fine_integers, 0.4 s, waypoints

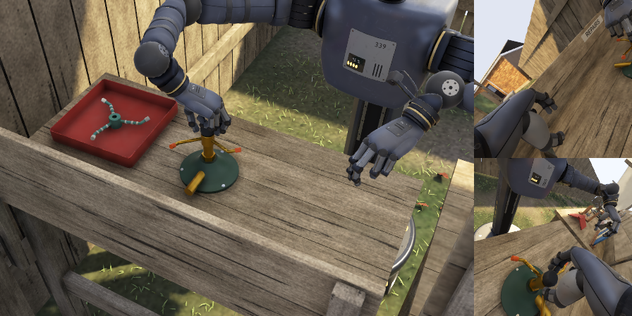R 531 -212 148, 0 1 -100, -50 87 1, 35, tips 15 22 124, 23 71 126, 6 72 125, -10 40 66, -21 39 60. L 511 168 200, 33 -9 -94, -87 36 -34, 44, tips 15 -18 124, 24 -76 125, 6 -76 126, -10 -40 66, -22 -39 60. Camera 1260 359 980, -59 -39 -71, -56 83 1
53092,-21245,14846,-8060,30363,138,3464,1488,2170,12428,2330,7103,12558,641,7166,12531,-972,4004,6568,-2149,3890,5970,51136,16816,20046,-16108,23975,-3866,4365,1471,-1753,12435,2397,-7618,12521,610,-7618,12560,-991,-3993,6591,-2163,-3936,5963

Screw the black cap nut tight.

53110,-21192,14922,-17375,26111,-82,3508,1505,2178,12430,2326,7098,12560,640,7161,12534,-979,4001,6537,-2128,3893,5976,51120,16832,20106,-16103,23977,-3878,4357,1479,-1758,12437,2392,-7558,12519,606,-7684,12559,-994,-3985,6589,-2176,-3955,5908
